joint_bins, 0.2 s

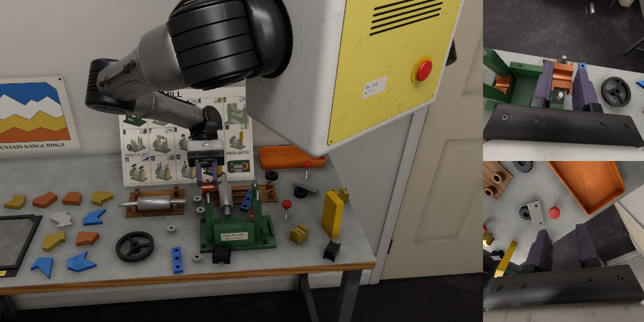R joints 25 56 -58 114 50 -80 -157, 369 -299 188, 0 0 -100, 48 -88 0, 35. L joints 64 10 -118 78 111 -101 39, 309 103 188, -76 46 -47, 52 86 0, 29. Torso joints 703. Base. Camera -422 521 830, 66 -48 -57, -59 -81 -1

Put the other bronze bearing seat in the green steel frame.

128 128 128 128 128 128 128 94 125 126 127 123 127 128 125 1 128 128 128 128
